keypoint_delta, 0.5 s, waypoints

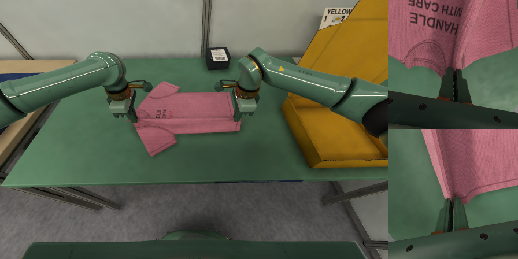R 160 434 366, 0 100 2, -3 -2 100, 5. L -225 434 360, 0 100 2, 3 2 -100, 4. Base. Head 0 54. Camera 502, 0 81 58, 100 0 0

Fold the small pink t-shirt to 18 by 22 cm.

R500453523500501514500496523 L501453523499500513499496522 E499500
